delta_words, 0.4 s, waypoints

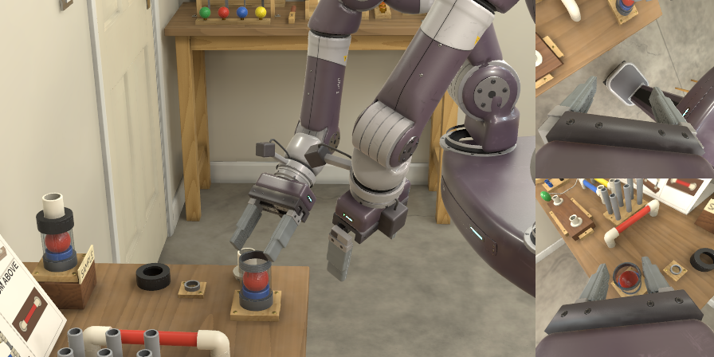R -34 671 1285, -48 60 -64, -80 0 60, 59. L 119 573 1086, -6 90 43, 71 -26 65, 94. Camera 789, -1 40 92, 100 2 0

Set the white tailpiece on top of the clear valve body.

R right 16 up 23 away 53 cw 4 tipright 1 close 3 L right 0
